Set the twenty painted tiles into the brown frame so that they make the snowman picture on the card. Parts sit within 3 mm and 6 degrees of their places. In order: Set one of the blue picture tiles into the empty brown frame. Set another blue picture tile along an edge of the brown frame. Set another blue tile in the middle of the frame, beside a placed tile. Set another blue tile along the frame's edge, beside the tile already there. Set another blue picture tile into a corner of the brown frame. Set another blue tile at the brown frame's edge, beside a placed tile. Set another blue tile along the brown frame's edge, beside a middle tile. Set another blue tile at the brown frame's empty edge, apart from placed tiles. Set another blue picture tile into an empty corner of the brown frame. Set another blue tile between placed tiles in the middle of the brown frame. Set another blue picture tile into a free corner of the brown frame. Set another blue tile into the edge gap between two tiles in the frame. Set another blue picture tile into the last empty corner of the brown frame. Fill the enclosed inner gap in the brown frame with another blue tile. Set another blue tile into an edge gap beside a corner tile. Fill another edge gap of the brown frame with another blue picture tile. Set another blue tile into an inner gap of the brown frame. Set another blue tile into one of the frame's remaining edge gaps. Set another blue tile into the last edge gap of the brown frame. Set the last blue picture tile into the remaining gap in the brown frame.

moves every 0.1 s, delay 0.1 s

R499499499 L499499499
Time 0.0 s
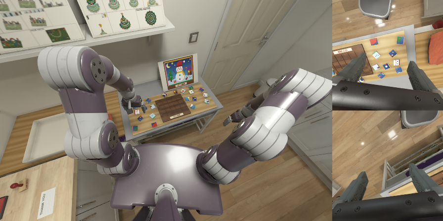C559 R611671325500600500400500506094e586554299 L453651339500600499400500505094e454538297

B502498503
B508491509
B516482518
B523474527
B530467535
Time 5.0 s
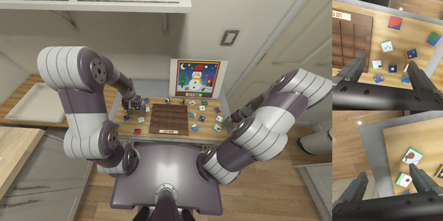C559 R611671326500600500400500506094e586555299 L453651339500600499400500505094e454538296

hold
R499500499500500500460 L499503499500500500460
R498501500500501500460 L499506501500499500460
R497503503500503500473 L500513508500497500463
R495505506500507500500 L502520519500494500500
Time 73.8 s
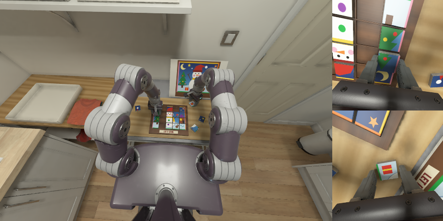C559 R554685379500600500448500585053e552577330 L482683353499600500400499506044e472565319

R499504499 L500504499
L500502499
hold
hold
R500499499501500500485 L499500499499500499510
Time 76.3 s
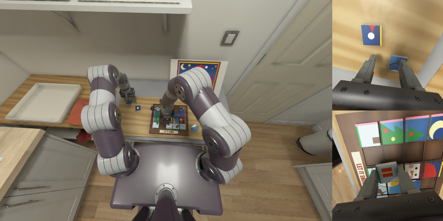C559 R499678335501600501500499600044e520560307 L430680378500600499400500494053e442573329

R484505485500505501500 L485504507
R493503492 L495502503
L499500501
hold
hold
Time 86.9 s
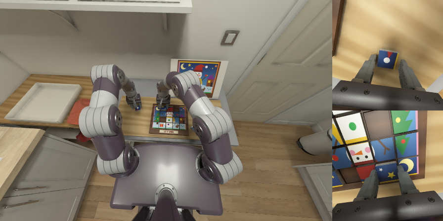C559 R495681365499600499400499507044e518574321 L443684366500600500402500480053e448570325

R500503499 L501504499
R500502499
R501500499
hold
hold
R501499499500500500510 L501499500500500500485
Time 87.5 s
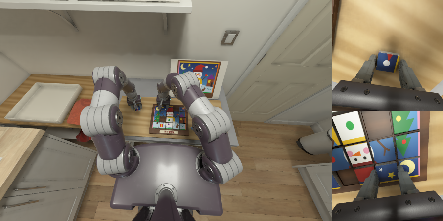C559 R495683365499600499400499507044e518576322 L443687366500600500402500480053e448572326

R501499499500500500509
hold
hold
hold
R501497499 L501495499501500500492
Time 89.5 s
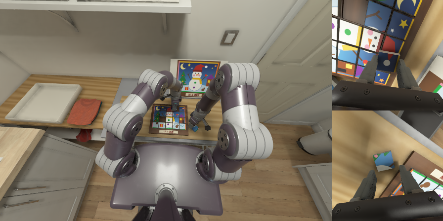C559 R549680327499600501421499439053e549555308 L516678363499600500497500600044e488572320

R505502495 L507502500500506499500
L501500500
R500499499
hold
hold
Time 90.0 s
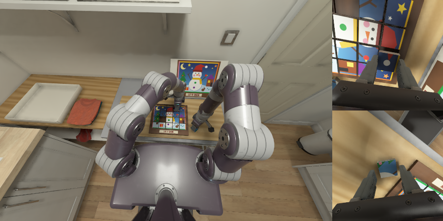C559 R552681325499600500423499436053e552556308 L520679363500600500506500600044e492575320

hold
L498500499
R498499499 L497500499
hold
hold
R499499500
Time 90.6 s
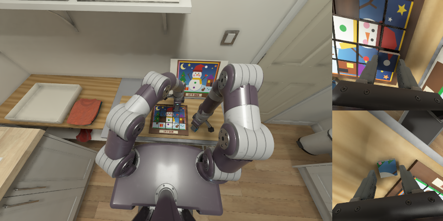C559 R552681325499600500423500436053e551555308 L519680363500600500505500600044e491575320

hold
R499501499 L499500500
R499506499501499500500 L500502500
R499510500 L500505500501501501500
R499510500 L500506500
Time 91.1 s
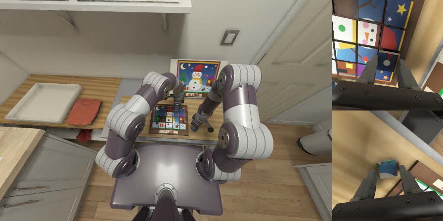C559 R552683326499600501423500436053e551558310 L519681363499600500506500600044e492576321

R499508499 L499505500500500500500
R499506499 L499504499
R499503499 L499503499
hold
hold
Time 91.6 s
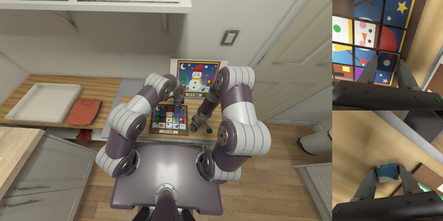C559 R552686326499600501423500436053e551560311 L519683364499600500506500600044e492578321

R500500499500500500485 L499499499500500500510
L499499499500500500509
hold
hold
R499499499500500500492
R499495499 L500497499
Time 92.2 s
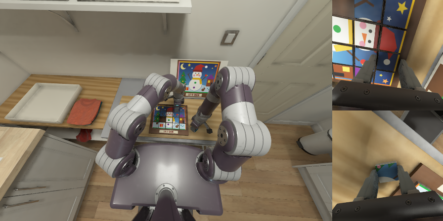C559 R552687326499600501423500436044e551561311 L519683364499600500506500600053e492578322

R499490500 L499494499
R495484501500506500500 L492489497500496500500
R488480502500514500500 L482484496500491500500
R478480504500524500500 L468480493500484499500
R469484507499533500500 L455479490500477500500
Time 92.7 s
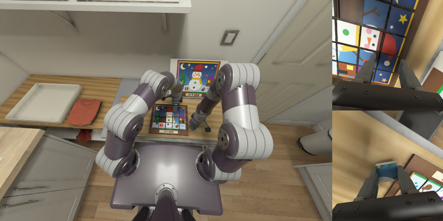C559 R546678327500600501412500453044e547554307 L511677362500600500492500600053e487570319

R465490509500539500500 L448481490500474500500
R463496510500541501500 L446483489500472500500
R462499510500542501500 L445484488500471501500
R463500509500542501500 L445485488500471501500
R463500509500542501500 L445485488499471501500
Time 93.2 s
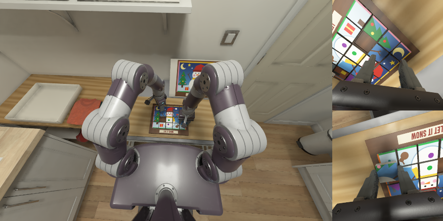C559 R529676332500600500402500520044e537553307 L486668357500600501448499585053e474559315

R463499509500542501500 L446485488499472501500
R463499509501542501500 L446485489500471501500
R463500510501542501500 L446484489500471501500
R464501510500542501500 L446484488499472500500
R464502509500542501500 L446485489499472500500
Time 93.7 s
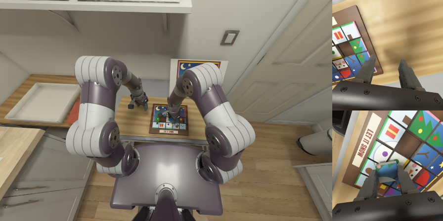C559 R507676338500600500453500588044e523557308 L454660350501600500409500541053e454548306

R466504508500538501500 L450486490500474501500
R471505507501533501500 L457487490500477502500
R480505505501525501500 L469490493500483502500
R489504502500514501500 L483494496500490501500
R496502501500506501500 L494497498
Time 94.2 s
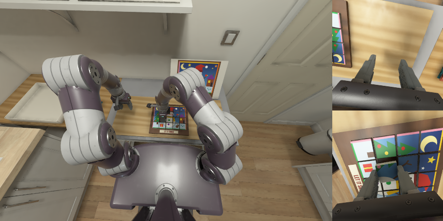C559 R494679341500600500505500600044e516563310 L434654346500600501400500505053e446545300

L499499499
L500499499
hold
hold
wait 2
R502499499 L503499499
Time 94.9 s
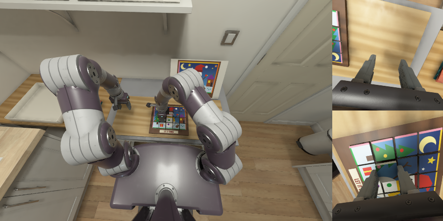C559 R493679341499600500506500600044e516563310 L433654346499600500400499505053e446545300

hold
hold
hold
R501502500
R502505500
R502506499
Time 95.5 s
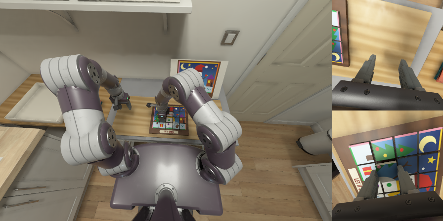C559 R494679341499600500506500600044e516563310 L434654346499600500400499505053e446545300

R501506499
R500505499
R500503499
R501501499
hold
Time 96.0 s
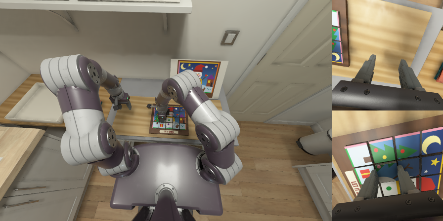C559 R494683341499600500506500600044e515566311 L434654346499600500400499505053e446545300

hold
hold
R501499498
hold
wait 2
R501499499500500499510
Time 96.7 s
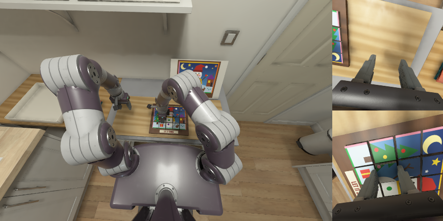C559 R494683341499600500506500600044e515566311 L434654346499600500400499505053e446545300

R501499499500500499509
hold
hold
R501498499
R501495499
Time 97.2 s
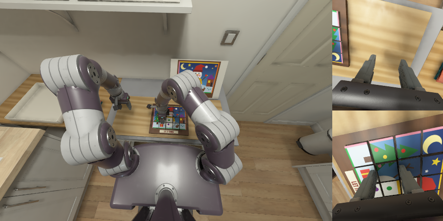C559 R494683341500600500506500600053e515565311 L434654346499600500400499505053e446545300

R502489503
R504481509
R508474517
R512468525
R515466530500501500500
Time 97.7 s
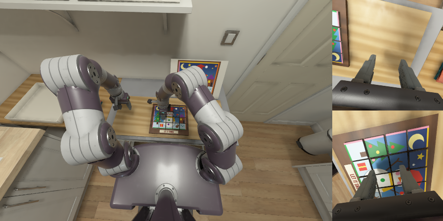C559 R497671348500600500506500600053e520560310 L434654346499600500400499505053e446545300

R516467533
R514470531
R512474527
R510480520
R506488511
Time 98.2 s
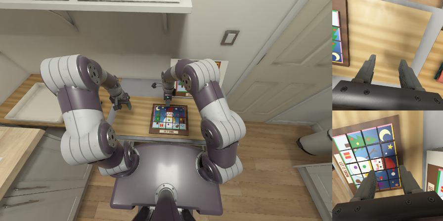C559 R503657363499600500507500600053e526557313 L434654346499600500400499505053e446545300

R503495504
hold
R501499500
hold
hold
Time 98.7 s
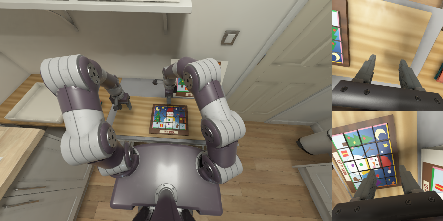C559 R504655366500600500507500600053e527557314 L434654346499600500400499505053e446545300

hold
hold
hold
hold
hold
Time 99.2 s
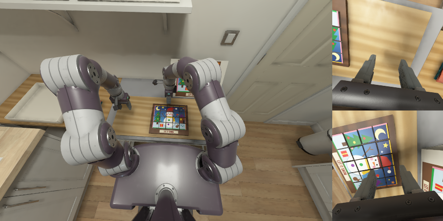C559 R504655366500600500507500600053e527557314 L434654346499600500400499505053e446545300

done
